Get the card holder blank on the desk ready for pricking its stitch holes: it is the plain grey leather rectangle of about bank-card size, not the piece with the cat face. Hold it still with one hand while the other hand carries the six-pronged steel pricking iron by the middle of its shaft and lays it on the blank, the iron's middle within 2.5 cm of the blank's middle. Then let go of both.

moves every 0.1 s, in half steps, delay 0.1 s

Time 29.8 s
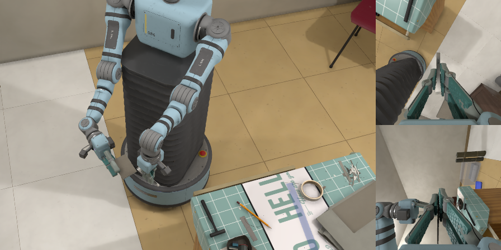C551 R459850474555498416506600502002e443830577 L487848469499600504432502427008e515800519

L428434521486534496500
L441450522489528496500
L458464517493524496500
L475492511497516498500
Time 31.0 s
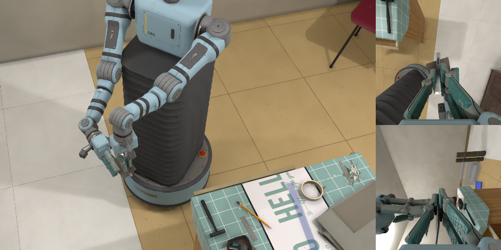C551 R459850474555498416506600502002e443830577 L468841475504600492411500455008e502795526

L499508502
L495516504
L495518504
L496516502
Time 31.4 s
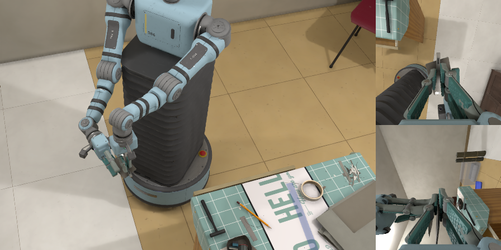C551 R459850474555498416505600502002e443830577 L468843475504600492411500455008e502796526

L499508502
hold
hold
L500502500500500500510
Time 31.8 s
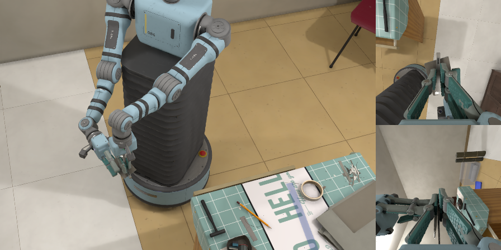C551 R458851474555499416505600502002e442830577 L467845475504600492411500455008e502797527

L500502500500500500506
hold
hold
hold
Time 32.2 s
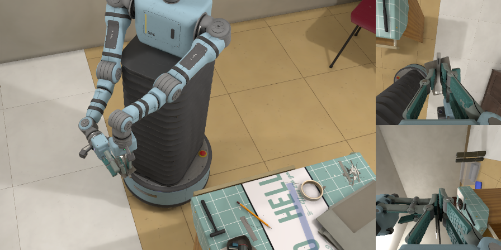C551 R458851474555498416505600502002e442830577 L467845475504600492411500455014e502796527

hold
L500498500
L500488500
L500476500
L499466502
